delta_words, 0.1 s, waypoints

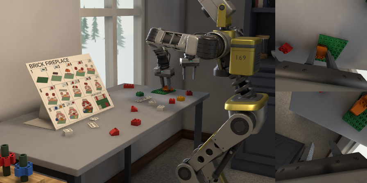R 318 407 2199, 0 100 0, -99 0 -14, 50. L 168 440 2076, 15 97 20, -79 0 61, 31. Base. Camera 479, 0 22 98, 100 0 0

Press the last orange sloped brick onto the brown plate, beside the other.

R near 1 cw 1 L down 6 cw 1 close 31 B500500500
